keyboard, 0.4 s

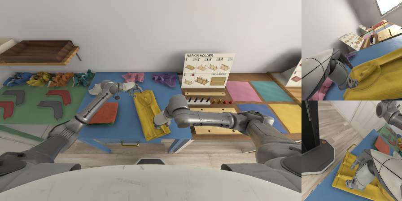R 77 610 235, 25 97 8, -95 26 -17, 24, tips 14 23 134, 17 79 136, 7 47 80, -11 43 71. L -99 607 502, 36 93 12, -79 37 -49, 24, tips 14 -23 134, 16 -78 135, 7 -47 80, -11 -43 71. Base. Head 0 54. Camera 1480, 0 81 58, 100 0 0

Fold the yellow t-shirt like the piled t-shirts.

L> r1
